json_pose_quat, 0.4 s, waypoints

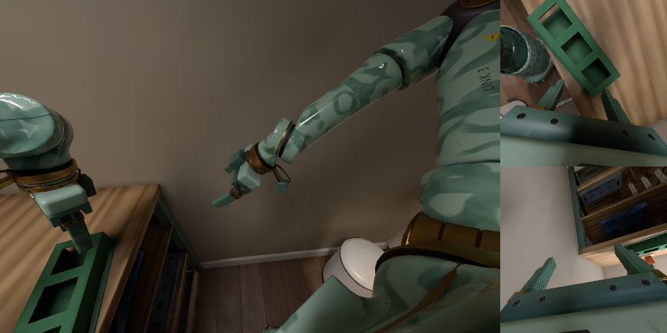R 461 -157 93, 46 52 -72, -75 66 -1, 110. L 489 150 114, -14 27 -95, 92 40 -3, 69. Base. Camera 174 -48 430, 61 -41 -67, -56 -83 0
{"right": {"position": [0.461, -0.157, 0.093], "rotation": [0.340, -0.384, 0.845, 0.150], "gripper": 0.110}, "left": {"position": [0.489, 0.150, 0.114], "rotation": [0.134, -0.542, -0.827, -0.073], "gripper": 0.069}, "base": [0.000, 0.000, 0.000]}

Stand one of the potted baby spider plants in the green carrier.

{"right": {"position": [0.461, -0.154, 0.094], "rotation": [0.339, -0.387, 0.844, 0.151]}, "left": {"position": [0.494, 0.256, 0.121], "rotation": [0.172, -0.607, -0.761, -0.152]}}
